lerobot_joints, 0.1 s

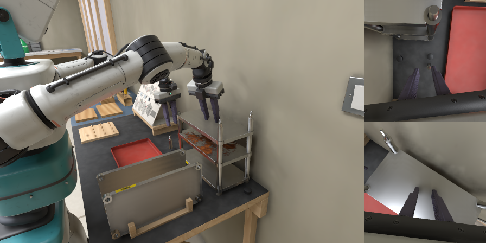R joints 109 -3 -122 47 121 -61 17, 658 21 249, 32 16 -93, 45 -89 0, 36. L joints 98 38 -110 70 104 -73 -48, 583 273 155, 6 -8 -100, -97 -23 -4, 34. Torso joints 384. Base. Camera 192 -678 582, 39 84 -38, 89 -44 -5
{"right_j1.pos": 108.6, "right_j2.pos": -3.3, "right_j3.pos": -122.3, "right_j4.pos": 47.0, "right_j5.pos": 120.7, "right_j6.pos": -60.6, "right_j7.pos": 17.2, "right_grip.pos": 28, "left_j1.pos": 98.3, "left_j2.pos": 38.4, "left_j3.pos": -110.2, "left_j4.pos": 69.9, "left_j5.pos": 103.7, "left_j6.pos": -73.2, "left_j7.pos": -48.0, "left_grip.pos": 26, "t1.pos": 383.5, "forward.pos": 0.0, "left.pos": 0.0, "turn_left.pos": 0.0}

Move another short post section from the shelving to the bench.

{"right_j1.pos": 106.8, "right_j2.pos": -4.0, "right_j3.pos": -122.6, "right_j4.pos": 45.6, "right_j5.pos": 120.7, "right_j6.pos": -60.3, "right_j7.pos": 16.4, "right_grip.pos": 29, "left_j1.pos": 100.9, "left_j2.pos": 37.4, "left_j3.pos": -109.0, "left_j4.pos": 67.9, "left_j5.pos": 106.4, "left_j6.pos": -73.1, "left_j7.pos": -41.2, "left_grip.pos": 26, "t1.pos": 383.4, "forward.pos": -0.1, "left.pos": 0.0, "turn_left.pos": 0.0}
